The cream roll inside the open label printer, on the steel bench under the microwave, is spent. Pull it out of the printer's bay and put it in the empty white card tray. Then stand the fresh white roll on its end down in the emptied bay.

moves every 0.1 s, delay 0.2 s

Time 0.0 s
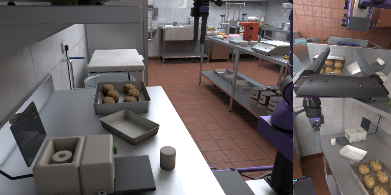C521 R560540514499600500513500401080e637489473

hold
R496501495500500501500
R490504488500500503500
R480507477499500506500
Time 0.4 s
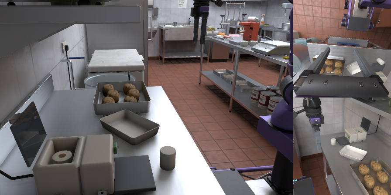C521 R558540513498600500513500401080e637489473

R472511467499500508497
R467513461499500510500
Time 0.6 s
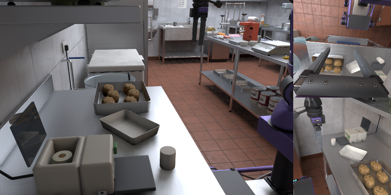C521 R555542509495600499512500401080e638489473

R465513459499500511500
R465513459498500511500
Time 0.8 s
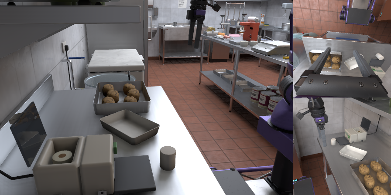C521 R548545501488599499512500401077e638489471

R464513458498500511497
R464513458498500511500
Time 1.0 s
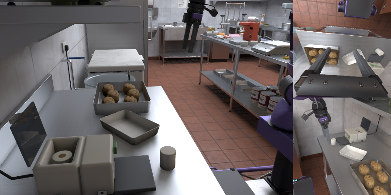C521 R540547492480598498512500401077e638489470

R464513458499500511500
R465514458499500511500
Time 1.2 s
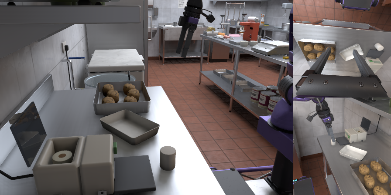C521 R532550483473596497512500401074e637489470

R465513458498500511500
R465513459498500512500
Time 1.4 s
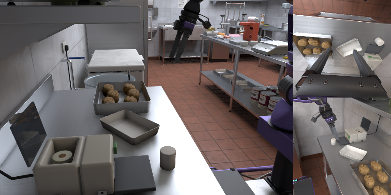C521 R525553474465594496512500401074e635489469

R464513459499500512497
R465513459499500511500
